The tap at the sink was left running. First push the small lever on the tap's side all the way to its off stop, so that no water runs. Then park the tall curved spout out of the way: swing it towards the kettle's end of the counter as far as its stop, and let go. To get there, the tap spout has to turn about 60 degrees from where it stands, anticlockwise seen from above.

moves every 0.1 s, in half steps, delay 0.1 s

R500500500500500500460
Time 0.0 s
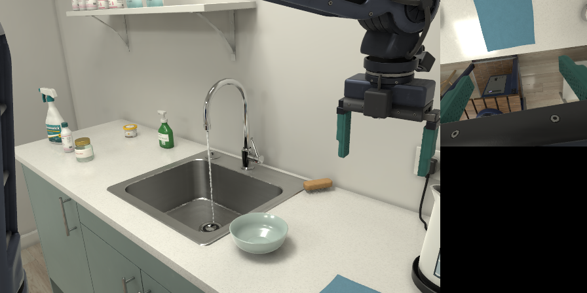C520 R563561390502600505575502434110e445480347

R497502511500500500460
R493508527502500499460
R488518555504498499500
R482526581508498498500
R478534605509496496460
R473538623513494494460
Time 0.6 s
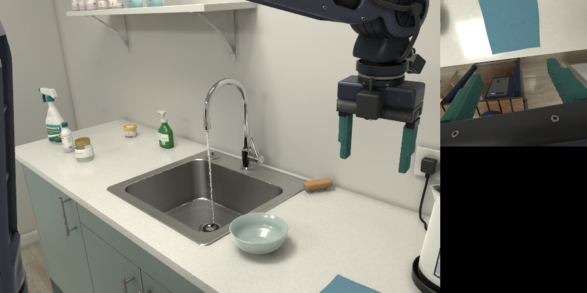C520 R562563396502600506575503434072e446481348

R468542637515494494460
R467544641517494495460
R466546645519492495460
R466546644521492494460
R464544646521492492468
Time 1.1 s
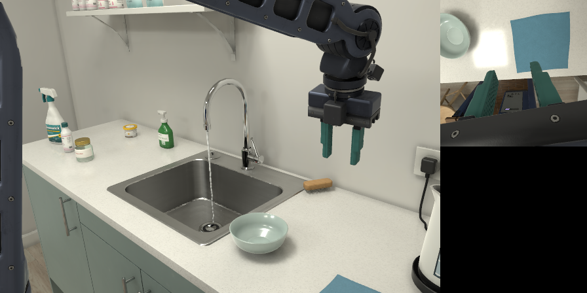C520 R556571422505599516578506438032e448481352

R464544644523492492500
R464542646523492492500
R464542646525490491500
R464542646525490491500
R464544646525490491500
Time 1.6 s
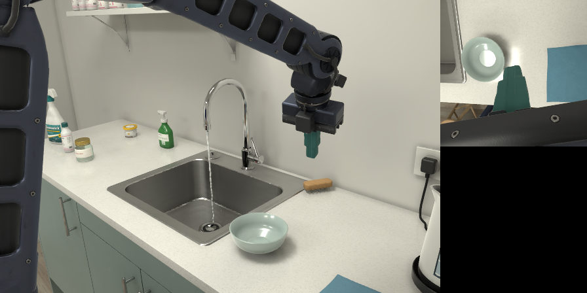C520 R549580450509595530582511443000e452482358

R466542644525492491500
R464542644525492491500
R464542644525492491500
R464542644525490491500e548522549
R466542645523490494500
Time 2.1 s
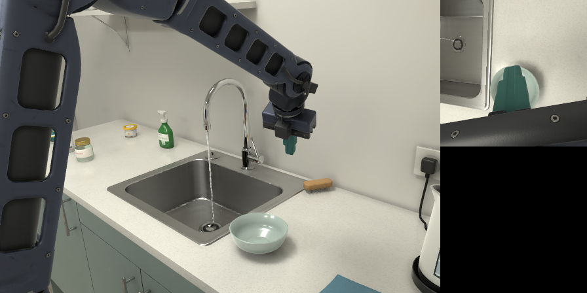C520 R542588478511588545586514450000e458485367

R466542644523492494500
R466542645521492494500
R466542644521492492500
R466542644519492493500
R467542643519494493500
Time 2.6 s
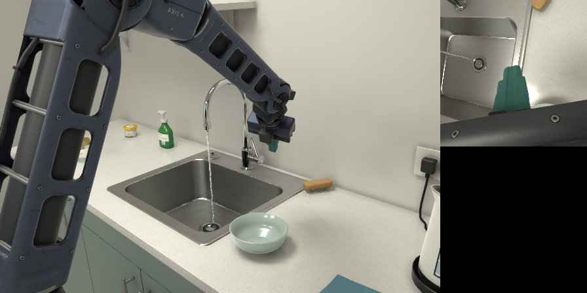C520 R535596506512580558589517458000e468491379

R467544643517494493500
R467544643515494496500
R469546643512496497500
R469548641
R471548640
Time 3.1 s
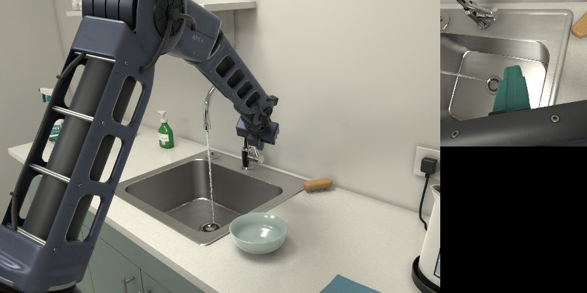C520 R529605534512573567591518464000e476501395

R473550640e475568626
R477548632e470570622
R479546623e468570614
R484540605e470564597
R490534587e474558581
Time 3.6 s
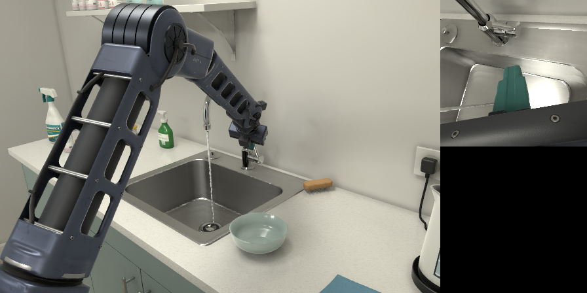C520 R524614560512572568592518464000e473514419

R495528566
R498520548
R500514531
hold
hold
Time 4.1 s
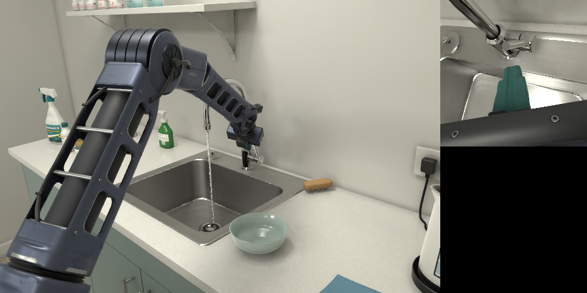C520 R523620574512572568592518464000e469523431

R499500502
hold
hold
R501498502
R507498504
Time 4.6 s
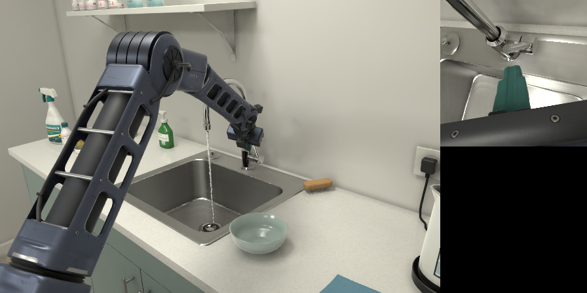C520 R523620575512572568592518464000e469524432

R517498510
R525500516
R530498519
R529496523
R529492523
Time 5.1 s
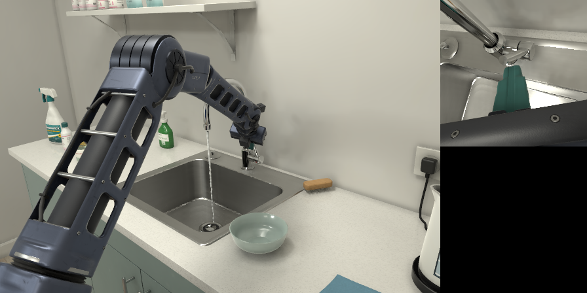C520 R525620576512572568592518464000e471526433

R530490527
R532490529
R530494529
R528496526
R522498521
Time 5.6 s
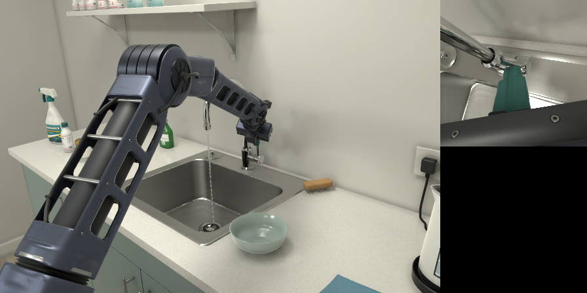C520 R531619581512572568592519464000e472531437

R517500516
R511502511
hold
hold
hold
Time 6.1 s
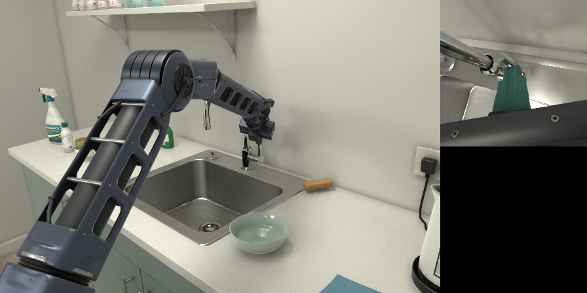C520 R533618583511573568592519465000e473533438

R501496496503502497540
R492490479503502497540
R478482454501502498540
R457472431500500500540
R442462414499496498540
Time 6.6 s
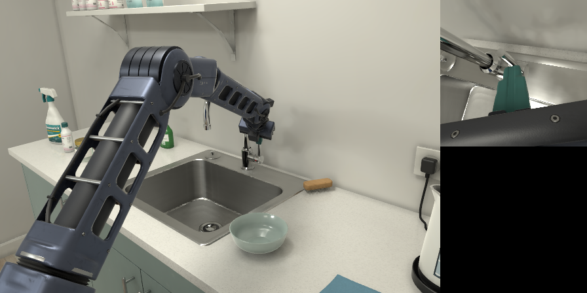C520 R532617581512572568592518465000e473530436

R429456405498492494540
R421454403497488490524
R413450405495484489500
R407448413494482487500
R402446418494480487500e449424416
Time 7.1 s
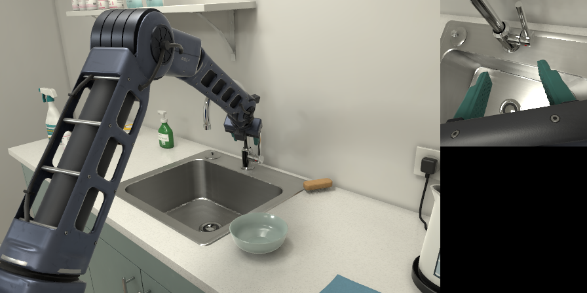C520 R519609563512572569594514469060e466512420

R395444431494480487500e442432422
R393442441494480487500e438440430
R398442465494482487500e435454449
R408448487495486489500
R427458519496488493500
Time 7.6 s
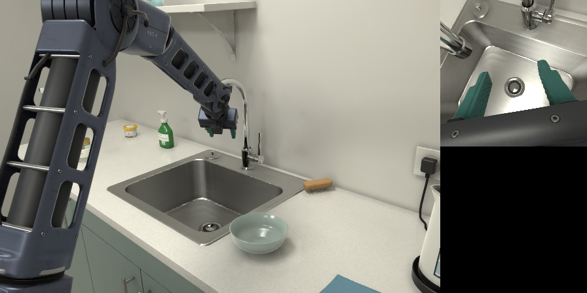C520 R502599551510573568598506480060e455499406

R443470544497492495500
R466480567497494497500
R477488578
R491496577
R499500566
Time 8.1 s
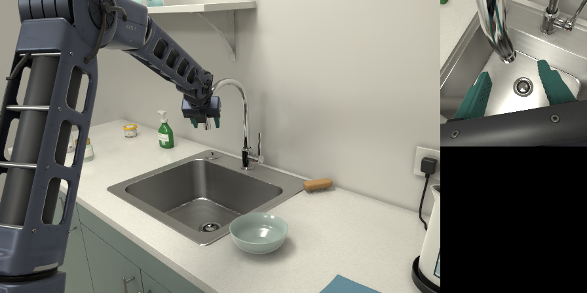C520 R489592558508574566599500487060e447500410

R501502551
R504502538
hold
hold
R501500504
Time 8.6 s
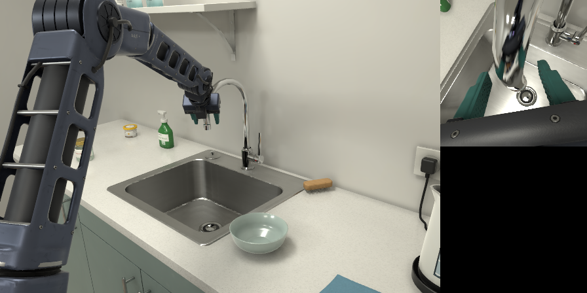C520 R489593568508575566599500487060e447505418

hold
hold
R500500500500500500460
hold
hold
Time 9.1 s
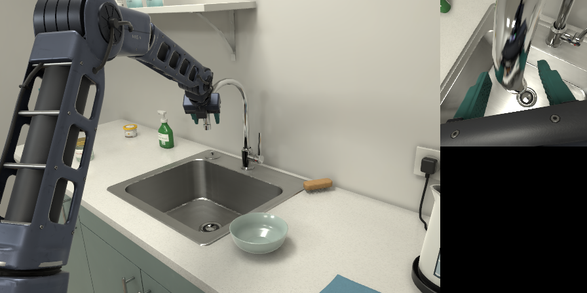C520 R489593569508574566599500487060e447505418

hold
hold
hold
hold
hold
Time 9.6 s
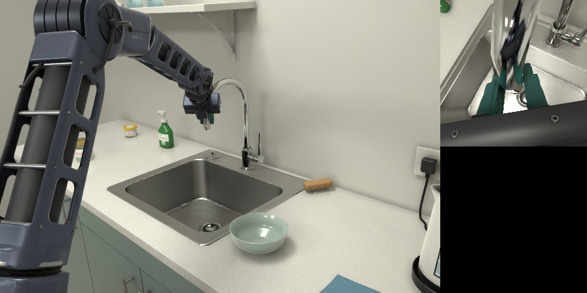C520 R489593569508574566599500487023e447505418

R505500495500500500496
R516500483
R535500468
R554500455
R573500448
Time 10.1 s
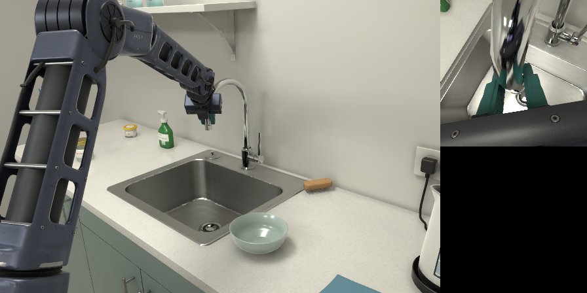C520 R491593567508574566599500488023e449505417

R587498446500500500500
R601498451
R609498457e564500475
R613498466500500500500e566508483
R615498474e567514488
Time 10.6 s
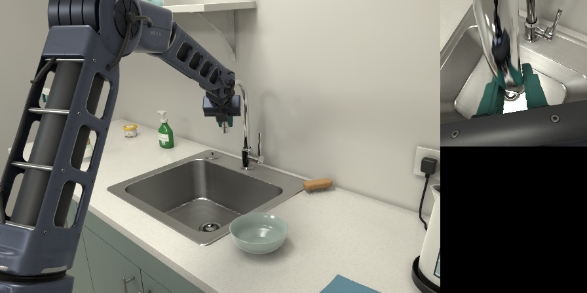C520 R506593557507574566599500488023e458503411

R610500485
R602500494502500499500
R585500500
R569500504
R553500507
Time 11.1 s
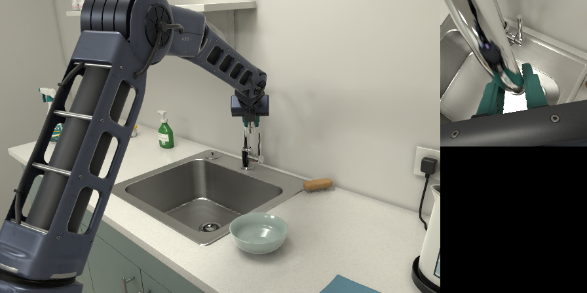C520 R527593554507574567599500489023e470506410

R539500506
R528500505
R520500505
R514500505500502500507
R509500504500502500506
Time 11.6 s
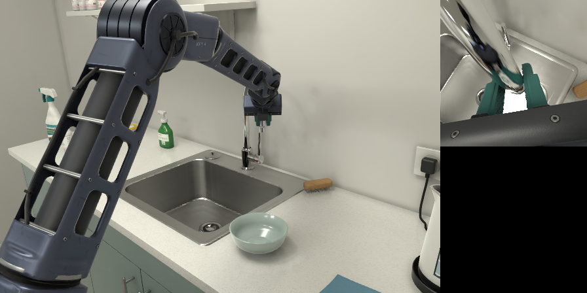C520 R534593555507574567599500490023e474509411

hold
hold
hold
hold
hold
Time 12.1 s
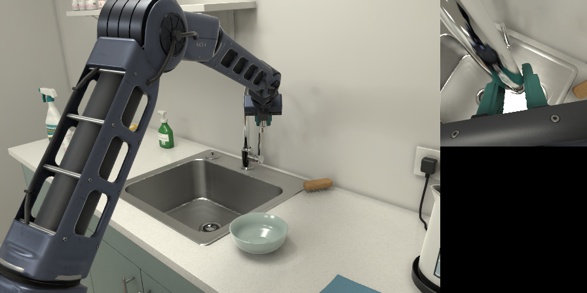C520 R534593555507574567599500490023e474509411

R505500503500502500537
R502500501
hold
hold
hold
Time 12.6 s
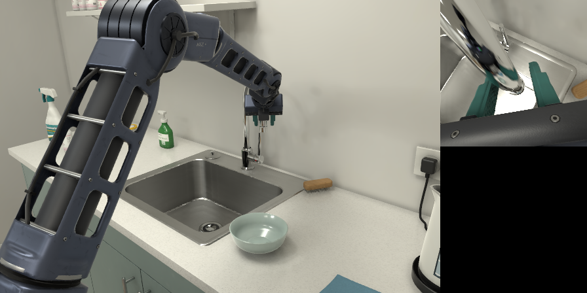C520 R535593555508574567599500489051e474509412

hold
hold
R499498496
R498490484
R495480466
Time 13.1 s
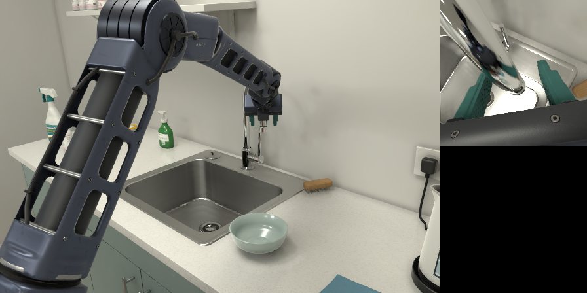C520 R535593555508574567599500489060e474509412

R493464444
R491452426
R491436411
R490426406
R489424412
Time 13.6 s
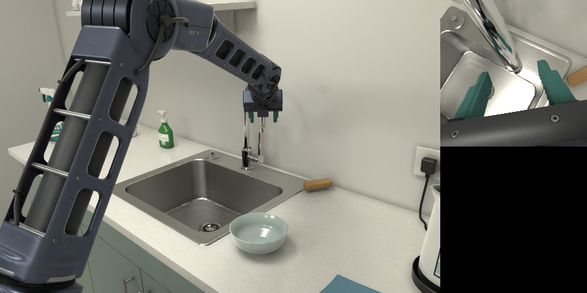C520 R534586545508574567599500489060e471502402

R490428424
R493442442
R495456458
R498472476
R499486488
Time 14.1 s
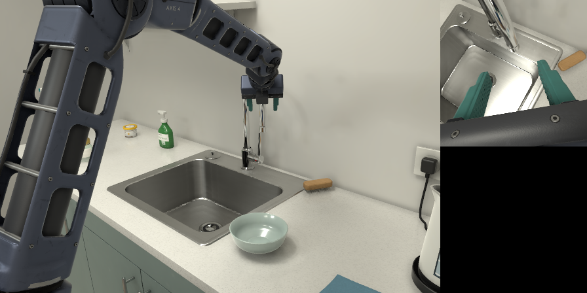C520 R532573531508574567599500489060e464494389

hold
hold
hold
hold
hold
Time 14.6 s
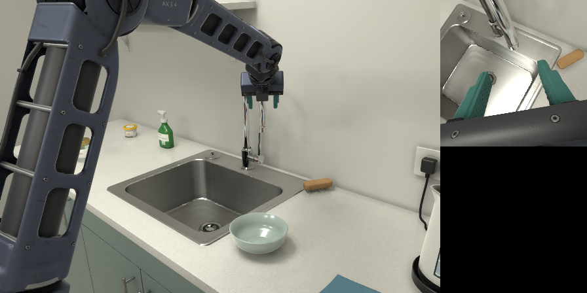C520 R532571529508574567599500489060e463493388

hold
hold
hold
hold
hold
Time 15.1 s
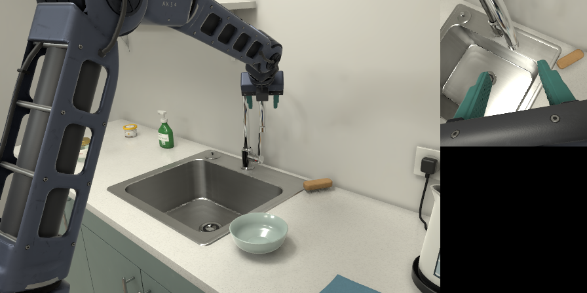C520 R532571529508574567599500489060e463493388

hold
hold
hold
hold
hold
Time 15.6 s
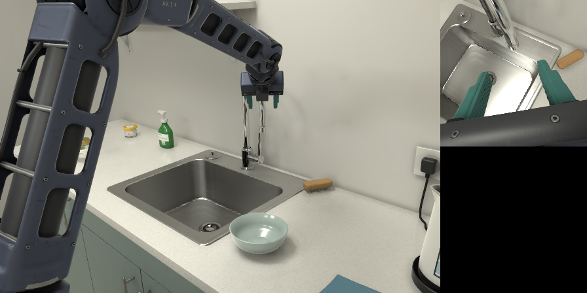C520 R532571529508574567599500489060e463493388

hold
hold
hold
hold
hold
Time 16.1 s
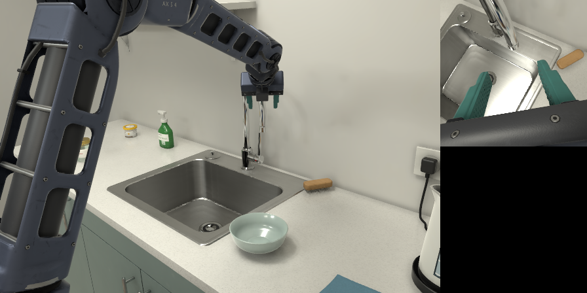C520 R532571529508574567599500489060e463493388

done
